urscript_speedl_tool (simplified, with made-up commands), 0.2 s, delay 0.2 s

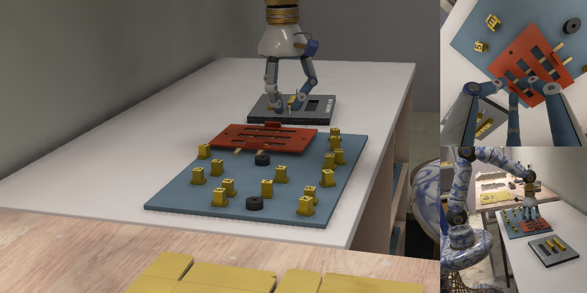R 108 319 1241, 1 100 -1, -100 1 4, 25, tips 0 -21 147, 18 10 147, -18 10 147. Base. Camera 395, -1 31 95, 100 3 0

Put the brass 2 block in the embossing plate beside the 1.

speedl(in_tool([0.262, 0.090, 0.003, -0.01, 0.00, -0.81]), a=5)
rq_move(210)
set_thumb([0.000, 0.000, 0.000])
set_index([0.000, 0.000, 0.000])
set_middle([0.000, 0.000, 0.000])
set_base([0.000, 0.000, 0.00])
